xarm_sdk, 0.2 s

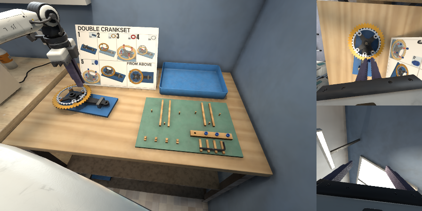R 385 -15 1883, 63 71 32, 44 2 -90, 128. L 457 536 977, 0 -1 -100, 89 46 -1, 12. Base. Head 22 48. Camera 143 30 1358, 62 26 -74, 38 -92 0
right.set_servo_cartesian([384.8, -14.9, 1882.8, -70.3, -17.4, -47.8])
right.set_gripper_position(850)
left.set_servo_cartesian([456.9, 535.6, 976.9, -179.6, 0.2, 117.6])
left.set_gripper_position(80)
base.move(0.0, 0.0, 0.0)
head.move(22.4, 47.9)

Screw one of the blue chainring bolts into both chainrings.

right.set_servo_cartesian([384.6, -14.9, 1882.9, -70.2, -17.4, -47.8])
left.set_servo_cartesian([456.6, 586.0, 977.4, -180.2, 0.1, 125.1])
left.set_gripper_position(48)
